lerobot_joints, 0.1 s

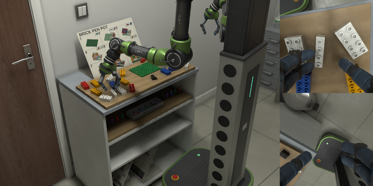R joints 55 -17 131 42 -106 109, 287 -395 205, 0 0 -100, -87 -50 0, 46, tips 0 -32 145, 12 31 147, -12 31 147. L joints 9 -4 98 -33 -74 -118, 454 330 74, -1 -3 -100, 39 92 -4, 37, tips 0 28 146, 12 -27 147, -12 -26 147. Torso joints 772. Base. Camera -683 1331 930, 58 -63 -51, -75 -66 -3
{"right_j1.pos": 55.4, "right_j2.pos": -16.9, "right_j3.pos": 131.0, "right_j4.pos": 41.6, "right_j5.pos": -105.5, "right_j6.pos": 109.3, "right_grip.pos": 36, "right_thumb_x.pos": 0.0, "right_thumb_y.pos": -32.1, "right_thumb_z.pos": 145.3, "right_index_x.pos": 11.5, "right_index_y.pos": 31.0, "right_index_z.pos": 146.6, "right_middle_x.pos": -11.5, "right_middle_y.pos": 31.0, "right_middle_z.pos": 146.5, "left_j1.pos": 8.5, "left_j2.pos": -4.4, "left_j3.pos": 97.8, "left_j4.pos": -33.0, "left_j5.pos": -74.2, "left_j6.pos": -117.7, "left_grip.pos": 30, "left_thumb_x.pos": 0.0, "left_thumb_y.pos": 27.9, "left_thumb_z.pos": 145.6, "left_index_x.pos": 11.5, "left_index_y.pos": -26.5, "left_index_z.pos": 146.6, "left_middle_x.pos": -11.5, "left_middle_y.pos": -26.4, "left_middle_z.pos": 146.7, "t1.pos": 771.7, "forward.pos": 0.0, "left.pos": 0.0, "turn_left.pos": 0.0}

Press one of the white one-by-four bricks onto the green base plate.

{"right_j1.pos": 55.4, "right_j2.pos": -16.9, "right_j3.pos": 130.9, "right_j4.pos": 41.6, "right_j5.pos": -105.5, "right_j6.pos": 109.3, "right_grip.pos": 37, "right_thumb_x.pos": 0.0, "right_thumb_y.pos": -32.1, "right_thumb_z.pos": 145.4, "right_index_x.pos": 11.5, "right_index_y.pos": 31.6, "right_index_z.pos": 146.5, "right_middle_x.pos": -11.5, "right_middle_y.pos": 31.6, "right_middle_z.pos": 146.5, "left_j1.pos": 7.4, "left_j2.pos": -5.0, "left_j3.pos": 100.4, "left_j4.pos": -33.1, "left_j5.pos": -76.4, "left_j6.pos": -117.8, "left_grip.pos": 30, "left_thumb_x.pos": 0.0, "left_thumb_y.pos": 27.7, "left_thumb_z.pos": 145.8, "left_index_x.pos": 11.5, "left_index_y.pos": -26.9, "left_index_z.pos": 146.9, "left_middle_x.pos": -11.5, "left_middle_y.pos": -26.9, "left_middle_z.pos": 146.9, "t1.pos": 771.7, "forward.pos": -0.1, "left.pos": 0.0, "turn_left.pos": 0.0}
